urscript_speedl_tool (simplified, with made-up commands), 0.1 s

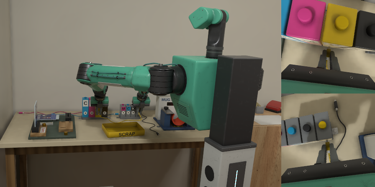R 23 583 1994, -9 91 41, 97 0 23, 10. L -240 582 1933, -8 91 41, 97 -1 23, 10. Base. Camera 637, 1 22 98, 100 -6 0

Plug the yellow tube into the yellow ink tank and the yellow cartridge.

right: speedl(in_tool([0.026, 0.002, 0.011, 0.00, 0.00, 0.00]), a=5)
right: rq_move(255)
left: speedl(in_tool([0.017, 0.004, 0.006, 0.00, 0.00, 0.00]), a=5)
left: rq_move(254)
set_base([0.000, 0.000, 0.00])
